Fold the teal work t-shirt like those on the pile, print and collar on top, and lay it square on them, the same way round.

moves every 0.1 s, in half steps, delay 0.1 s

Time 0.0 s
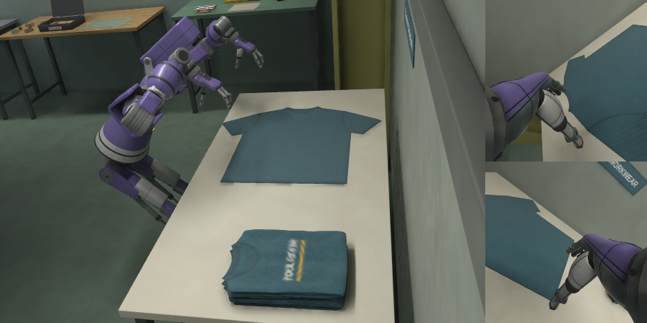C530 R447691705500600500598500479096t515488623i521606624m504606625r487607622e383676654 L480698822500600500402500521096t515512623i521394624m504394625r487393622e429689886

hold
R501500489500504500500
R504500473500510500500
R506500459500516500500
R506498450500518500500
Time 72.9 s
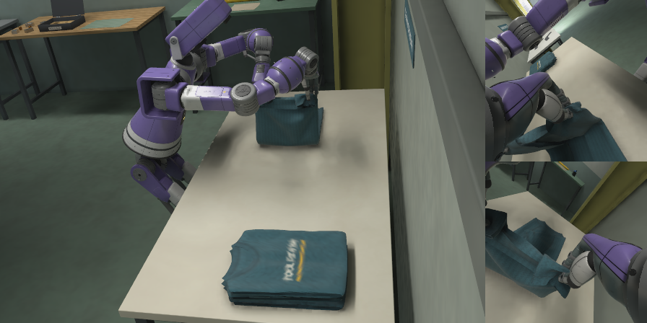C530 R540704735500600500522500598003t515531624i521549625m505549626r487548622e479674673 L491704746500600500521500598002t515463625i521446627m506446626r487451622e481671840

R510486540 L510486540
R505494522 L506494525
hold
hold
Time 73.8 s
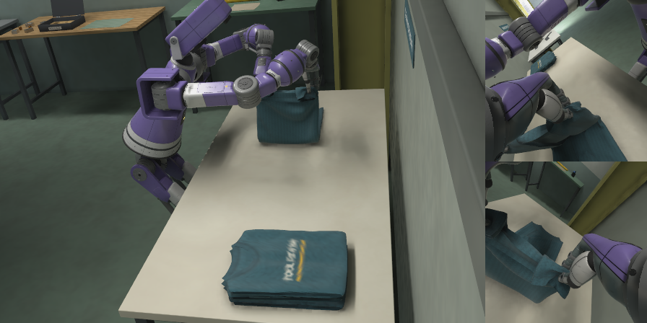C530 R542702741500600500522500598003t515531624i521549625m505549626r487548622e480672678 L492702752500600500521500598002t515463625i521446627m506446626r487451622e478671843

R498500486 L499500488500502500500 B500503504
R498500481500502500500 L499500484 B500505506
R498500475499504502500 L498500481500504500500 B501506507
R496500470499504502500 L498500477500504500500 B501506509
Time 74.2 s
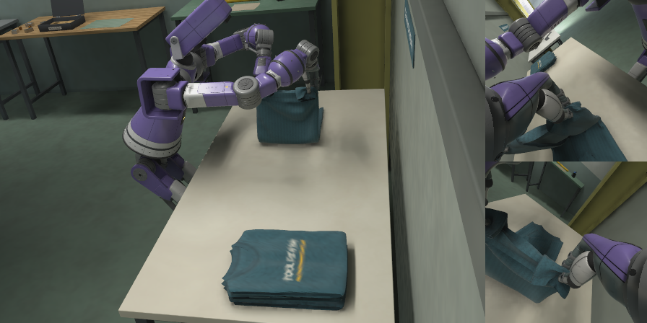C530 R542702741500600500522500598003t515531624i521549625m505549626r487548622e481673678 L492702752500600500521500598002t515463625i521446627m506446626r487451622e480671843

R493500462500504500500 L496500470500504500500 B501507510
R492500455500506500500 L494500464500504500500 B501509512
R491500452500506500500e486502454 L495500463500506500500e527494471 B501511514
R493500448500506500500e485500451 L497500459500506500500e529492465 B500512516
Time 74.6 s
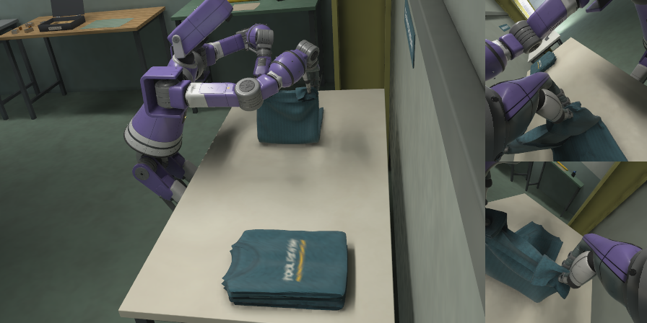C530 R542702740500600500522500598003t515531624i521549625m505549626r487548622e482674675 L492702751500600500521500598002t515463625i521446627m506446626r487451622e483671844

R494500442500506500500 L495500454500508500500 B500513517
R490500436500508500500 L490500449500508500500 B501513518
R490500431500508500500 L492500446498508499500 B501514519
R491500430499508502500 L495500445498508499500 B501515520
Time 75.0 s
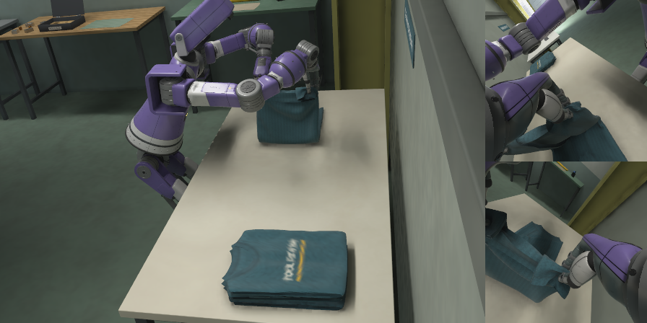C530 R542702741501600500522500598003t515531624i521549625m505549626r487548622e484675674 L492702752500600500522500598002t515463625i521446627m506446626r487451622e486670845

R488500426499508502500 L492500441500508500500 B501516522
R488500426500508500500 L489498442500508500500 B502516522
R488500422500508500500e468502441 L491500439500508500500e531490444 B501516523
R488500417500510500500e466498440 L493500435500510500500e531490444 B501517523
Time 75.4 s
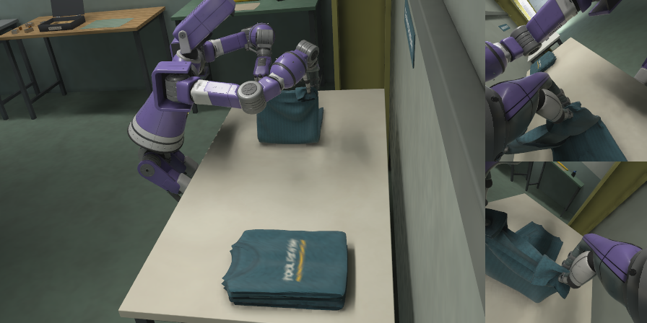C530 R542702740501600500522500598003t515531624i521549625m505549626r487548622e484677674 L492702752500600500522500598002t515463625i521446627m506446626r487451622e489669845

R486500421499510502500 L492500437500510500500e529494443 B501517523
R487500419499510502500 L489500433498510499500e528498440 B501518524
R488500417500510500500 L491500434498510499500e526496435 B501518525
R487500419500510500500 L492498437500508500500e523496440 B501518524
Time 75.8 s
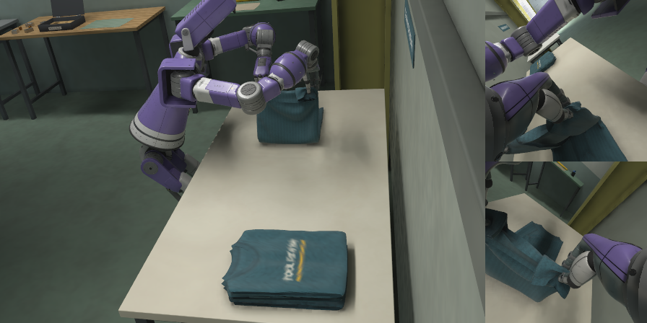C530 R542702740500600500522500598003t515531624i521549625m505549626r487548622e484677675 L492702751500600500522500598002t515463625i521446627m506446626r487451622e490668846

R486500416500510500500 L491500434500508500500e522496438 B502518524
R487500419499508502500 L490500436500510500500e520496437 B502517523
R488498422499508502500 L492500437498510499500e518496438 B501517523
R489500424499508502500 L491500439498508499500e515500443 B501516522
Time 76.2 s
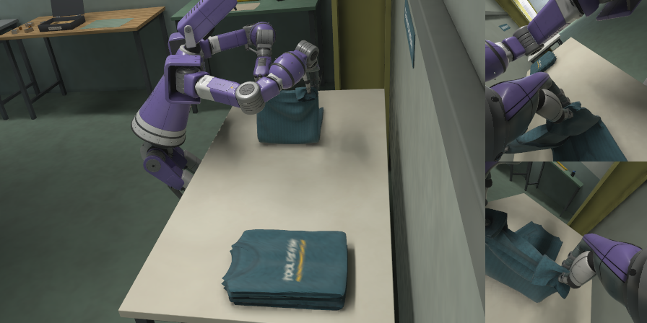C530 R542702740500600500522500598003t515531624i521549625m505549626r487548622e482678678 L492702752500600500522500598002t515463625i521446627m506446626r487451622e489667846

R488500426500510500500 L490500440500508500500e513498442 B501516522
R490500431500508500500 L492498446500508500500e511496448 B501515521
R491502434500508500500 L493500448500508500500e509498451 B501515519
R490500436500508500500 L492502450500508500500e508500453 B501514518
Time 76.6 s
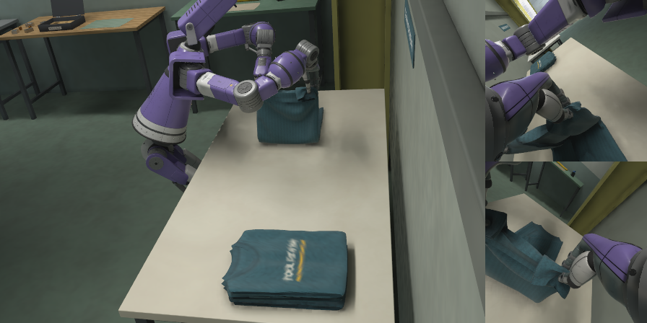C530 R542702741500600500522500598003t515531624i521549625m505549626r487548622e480677681 L492702752500600500522500598002t515463625i521446627m506446626r487451622e488667846

R490498440500506500500 L493500453500508500500e507496451 B501513517
R492500446499506502500 L494500455498506499500 B501511516
R492500450499506502500 L494500460498504499500 B501510514
R494500455500504500500 L496500465500504500500 B501509513
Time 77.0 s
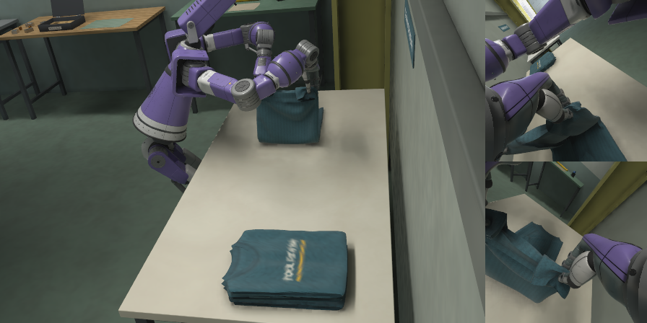C530 R542702741500600500522500598003t515531624i521549625m505549626r487548622e479677684 L492702752500600500522500598002t515463625i521446627m506446626r487451622e486667846

R493500462500504500500 L496498470500504500500 B500509512
R495500467500504500500 L497498474501504498500 B500507510
R497500474 L497500479501504498500 B500506508
R498500479500502500500 L499500484 B501504506
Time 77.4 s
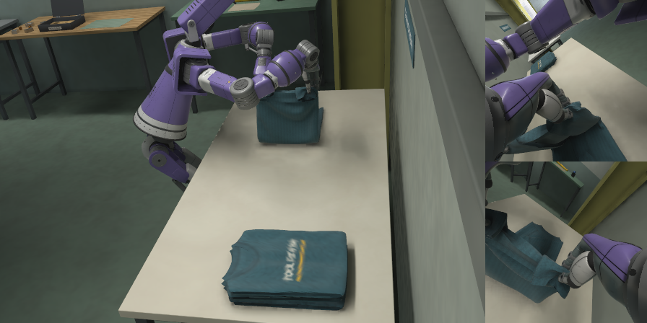C530 R542702741500600500522500598003t515531624i521549625m505549626r487548622e478676686 L492702752500600500522500598002t515463625i521446627m506446626r487451622e484666845

R498500486 L499500488 B501503504
R499500493 L500500496
L499500497
hold
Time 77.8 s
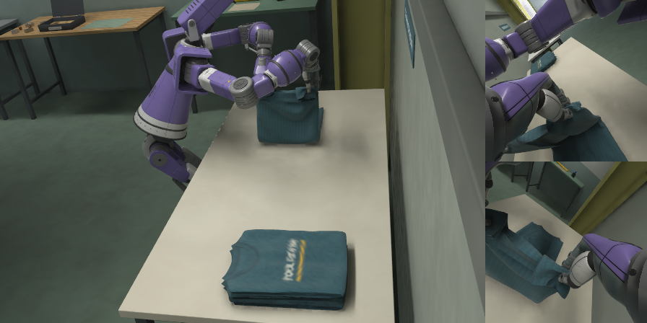C530 R542702741500600500521500598003t515531624i521549625m505549626r487548622e477676686 L492702752500600500521500598002t515463625i521446627m506446626r487451622e484666845

hold
hold
hold
hold
hold
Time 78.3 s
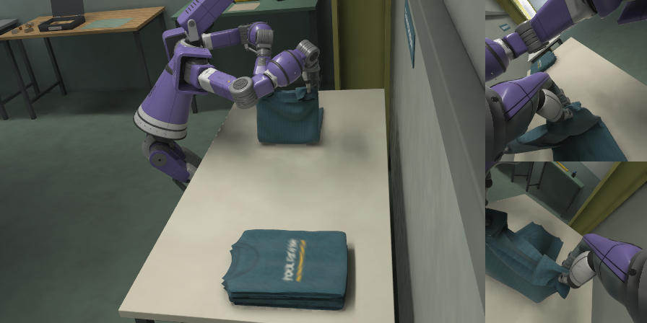C530 R542702741500600500521500598003t515531624i521549625m505549626r487548622e477676686 L492702752500600500521500598002t515463625i521446627m506446626r487451622e484666845

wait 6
R502504514 L502504514e498494519
R506508529497500501500 L506508529497500501500e496484531
R508512544496500500500 L508512544
R510514549496500500500 L509516548497500501500
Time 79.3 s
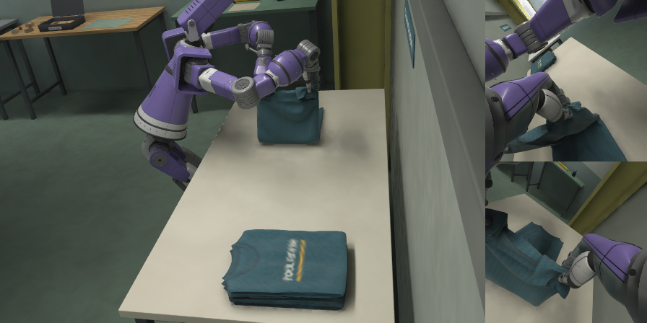C530 R543703746500600499521501598003t515531624i521549625m505549626r487548622e480677689 L493703757500600499521501598002t515463625i521446627m506446626r487451622e483665851

R510520551495500502500 L510522551497500501500
R512524554495500502500 L511524553497500501500
R512530559496500500500 L512528556497500501500
R512534559494500499500 L512532556497500501500
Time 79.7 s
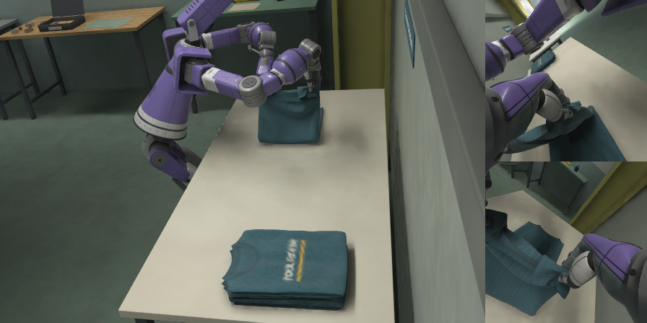C530 R546708757499600495521505598003t515531624i521549625m505549626r487548622e486679695 L495708768500600497521503598002t515463625i521446627m506446626r487451622e481670862

R511538558493500501500 L512538559497500503500
R512540559493500501500 L511542558495500502500
R512546560 L510546560
R512546559496500500500 L511546558497500501500
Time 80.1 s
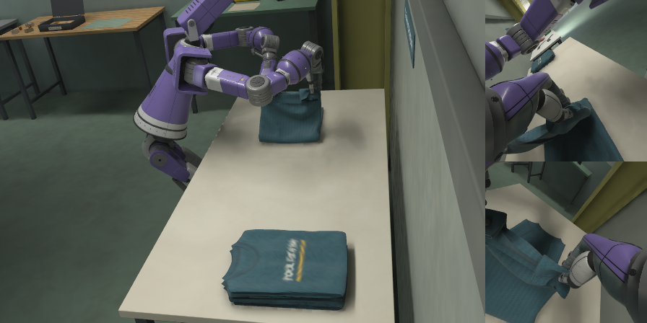C530 R548717769498600491521510597003t515531624i521549625m505549626r487548622e492683703 L498717780499600493521507598002t515463625i521446627m506446626r487451622e477678873

R510550555493500501500e525512542 L512550556497500501500
R511550553493498501500 L511550552496500500500
R510550551494498499500 L510550551
R510550549494500499500 L510550549497500501500
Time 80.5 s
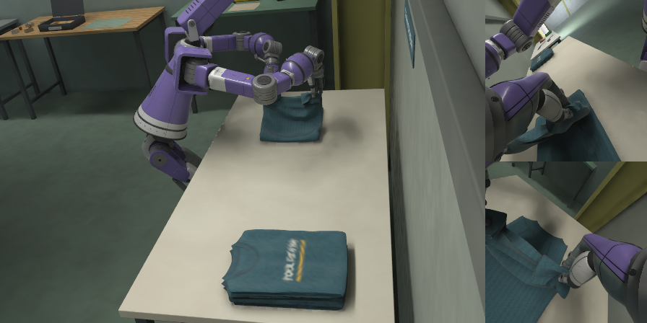C530 R550727780497599486520515597003t515531624i521549625m505549626r487548622e497686713 L500727791498600491521509597002t515463624i521446627m506446626r487451622e471686881

R510548544496500500500 L508548544497500501500
R509546542496500500500 L507546541497500501500
R507544538496500500500 L507544538497498501500
R506540534496500500500 L506540534497498501500
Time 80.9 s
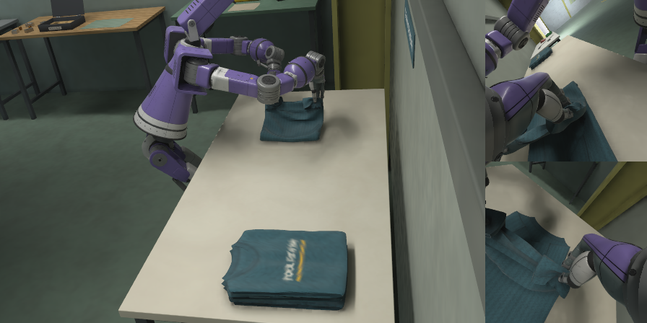C530 R552737789496598482520518596003t515531624i521548625m505549626r487548622e500689722 L502737800498599488520512597002t515463624i521446627m506446626r487451622e466692886

R506536529496500500500 L506534529497500501500
R506528525 L506528525497500501500
R502516514498500499500 L503518512
R500506504 Le498496504
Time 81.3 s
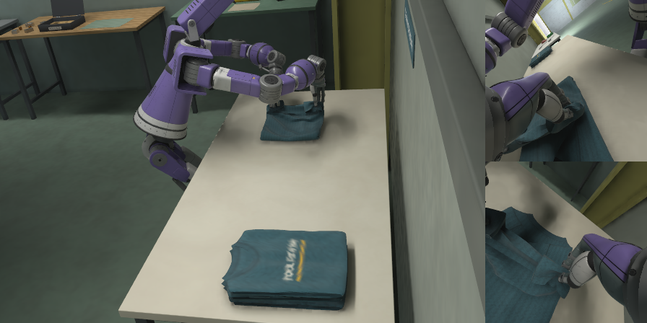C530 R553743794496598480520520596003t515531625i521548625m505549626r487548622e501692728 L503743804497599486520514597002t515463624i521446627m507446626r487451622e463696888

L500500500
hold
hold
R500506504 L500506504
R502512510 L502512510
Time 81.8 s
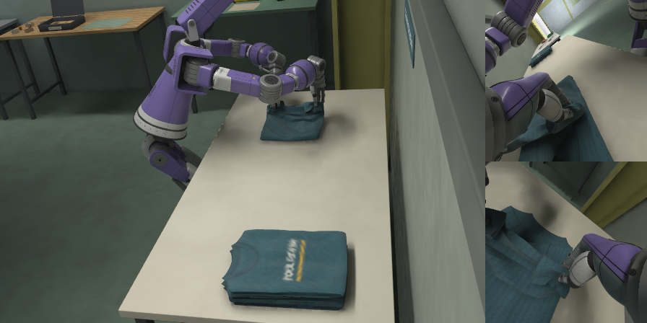C530 R553743794496598480520520596003t515531625i521548625m505549626r487548622e501692728 L503743804497599487520514597002t515463624i521446627m507446626r487451622e463695888

R502518514 L502520514
R503522517 L503522517
R501526516 L503526517
R501528516 L504526515
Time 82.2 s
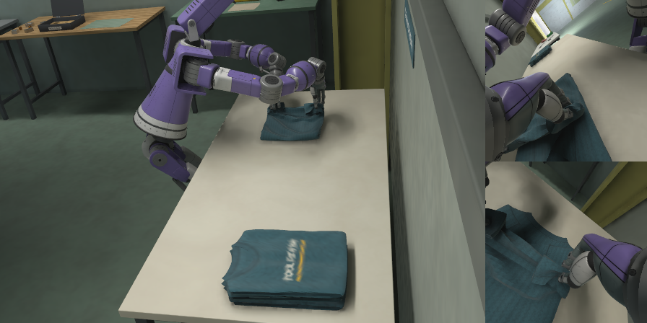C530 R554747797496598480520521596003t515531625i521548625m505549626r487548622e502694731 L503747807497599487520514597002t515463624i521446627m507446626r487451622e462697889

R502528514 L503526512
R501526512 L503526512
R500522509e502502510 L502524510
R500520504 L501520507
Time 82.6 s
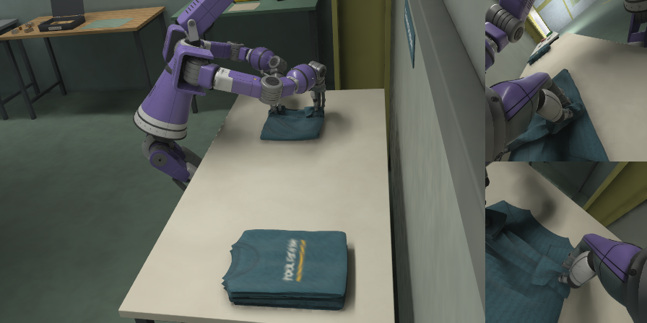C530 R554753800496598480520521596003t515531625i521548625m505549626r487548622e502696734 L504753810497599486520514597002t515463624i521446627m507446626r487451622e461700889

R500510504 L501512503
R499504502
hold
hold
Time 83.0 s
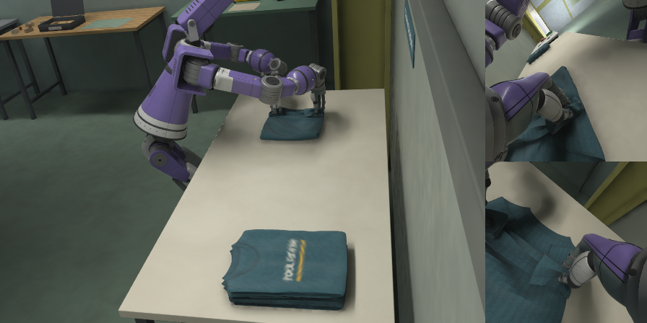C530 R554755800496598480520520596003t515531625i521548625m505549626r487548622e502696735 L504755811497599487520514597002t515463624i521446627m507446626r487451622e460701889

hold
Rt504537484i497480490m500489494r500501500 Lt505465482i498523489m498511493r501500500
Rt502520493i499499499m499503498r500508500 Lt502484493i499507496m498499497r500491501
Rt500496500i500520502m498523502r499526502 Lt501509499i500486499m499489498r499481501
Rt499485500i500526500m499527501r500527501 Lt501521500i500481499m500484499r500478500
Rt500480500i500524498m499521498r501516499 Lt501523501i500480499m500483500r501485499
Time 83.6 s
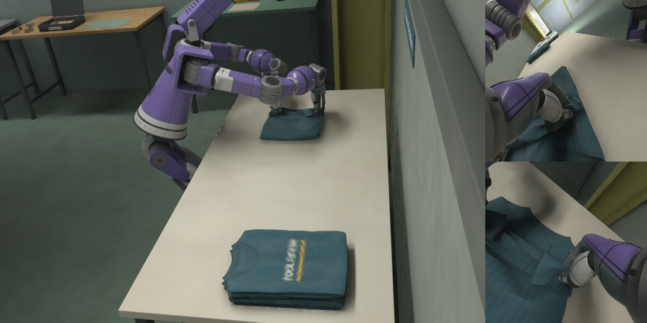C530 R554755800496598480520521596015t515532624i521560627m504564627r486565624e502696735 L504755811497599487520514597013t515466623i521438626m504438624r487438623e460701889

Rt500488500i500513498m499509498r501507498 Lt500515501m500487501r501491499
Ri500504500m499502499 Lt500504500i500495500m500494501r500494499
Rt500500501 Lt500499500
Rt500501500i500499500
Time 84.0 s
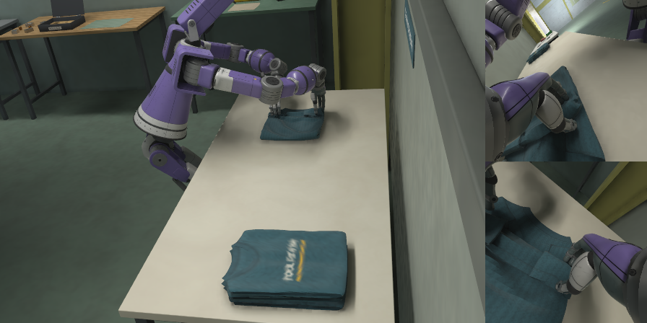C530 R554755800496598480520521596047t515516624i521578625m504578625r487577622e502696735 L504755811497599487520514597047t515485624i521423625m504423625r487424622e460701889

Ri500499500 Li500501500
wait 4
R501500503 L501500503
R502500510504500500500 L504500511503500499500
R503500517507500499500 L505500518507500499500
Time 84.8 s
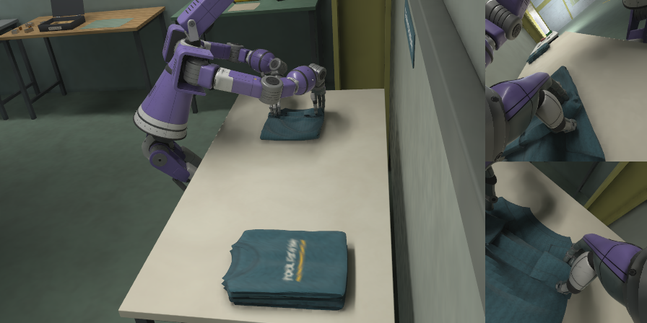C530 R554755801496598481520520596046t515517624i521577625m504577625r487577622e502696735 L505755812497599487520513597045t515483624i521423625m504423626r487423621e460700889

R504502520507500499500 L504500520508500497500
R504500520507500499500 L504500520507500499500
R504500520507500499500 L504500520507500499500
R504500520508500497500 L504500520507500499500
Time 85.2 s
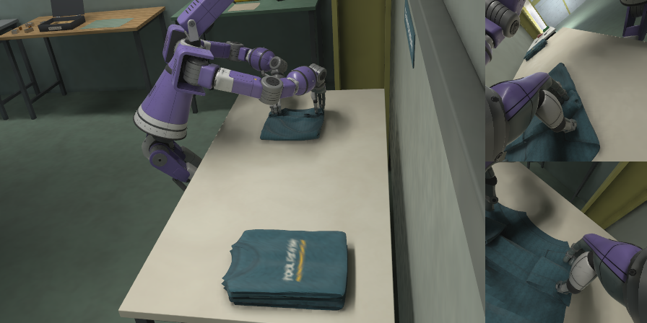C530 R555755805497599486520514597046t515517624i521577625m504577625r487577622e502697737 L506755816498600492520508598045t515483624i521423625m504423626r487423621e460699890

R504500520508500497500 L504500520507500499500e502484505
R502500519507500499500 L504500520507500499500
R502500519507500499500 L505500518508500497500
R502502519507500499500 L505500518507500499500
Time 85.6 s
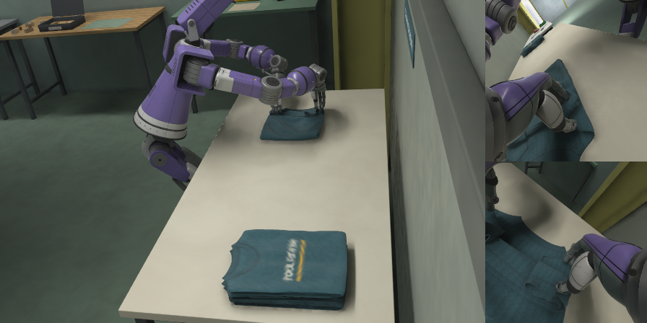C530 R556755810498600491521509597046t515517624i521577625m504577625r487577622e501698739 L506755820500600498520502598045t515483624i521423625m504423626r487423621e460696891

R502500519508500497500 L505500518507500499500
R504500520508500497500 L504500520507500499500
R504500520510500498500 L504500520508500497500
R504500520509500500500 L504500520508500497500
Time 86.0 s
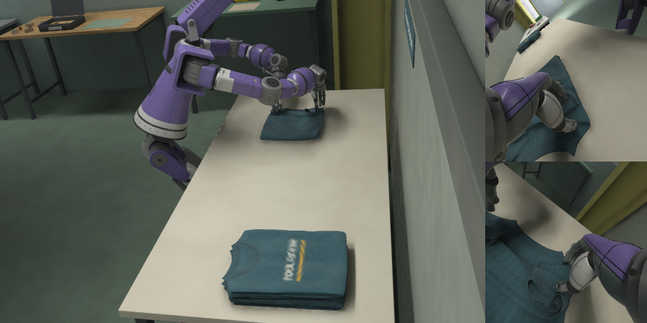C530 R556755814500600497521503598046t515517624i521577625m504577625r487577622e501700741 L507755824501600503520497598045t515483624i521423625m504423626r487423621e460695892

R502502519507500499500 L504500520507500499500
R502500519507500499500 L504500520507500499500
R502500519508500497500 L504500520509500500500
R504500520508500497500 L505500518509500500500
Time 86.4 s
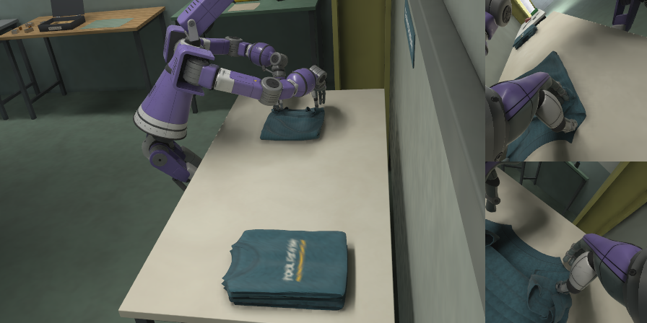C530 R557755818501600503521497598046t515517624i521577625m504577625r487577622e501701743 L508755828502600508520491598045t515483624i521423625m504423626r487423621e460693893

R504502520507500499500 L505500518507500499500
R502502519507500499500 L505500518507500499500
R502500519507500499500 L504500520507500499500
R505500518508500497500 L504500520508500497500
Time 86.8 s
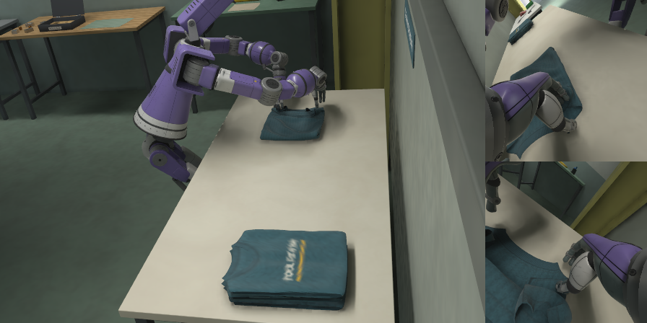C530 R558755822501600508521492598046t515517624i521577625m504577625r487577622e500702746 L509755832502599514520486597045t515483624i521423625m504423626r487423621e460692893

R504500520508500497500 L504500520508500497500
R502502521507500499500 L505500518507500499500
R502500519507500499500 L504500520507500499500
R505500518507500499500 L504500520507500499500
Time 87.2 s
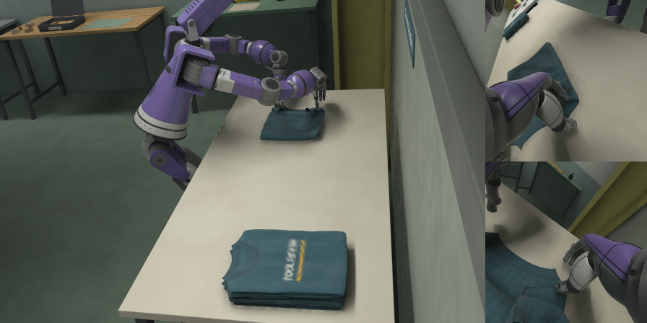C530 R559755827503599513520486597046t515517624i521577625m504577625r487577622e500703748 L510755837504598519520481596045t515483624i521423625m504423626r487423621e460691894

R504500520508500497500 L505500518507500499500
R502502519508500497500 L505500518507500499500
R502502519507500499500 L504500520507500499500
R503500517507500499500 L503500517507500499500
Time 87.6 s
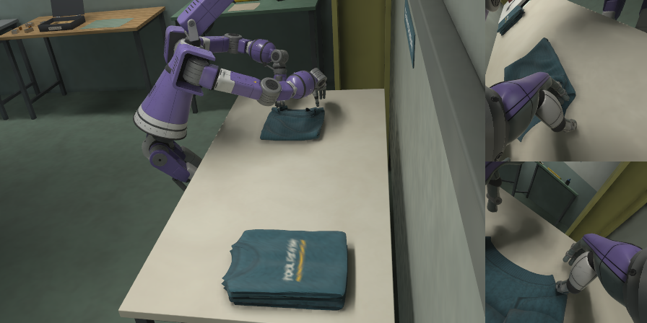C530 R559755831504598519520481596046t515517624i521577625m504577625r487577622e499704751 L511755841505597524520476595045t515483624i521423625m504423626r487423621e460690895

hold
hold
hold
hold
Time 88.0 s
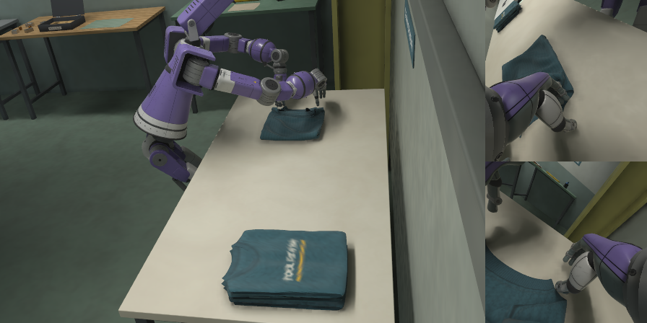C530 R560755832504598521520479596046t515517624i521577625m504577625r487577622e499705752 L512755842505597526520474594045t515483624i521423625m504423626r487423621e460689895

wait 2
R504488495 L501492498e501488503
R507476490497500501500 L503482499
R508468482 L504472495
R506470477496500500500 L505472489
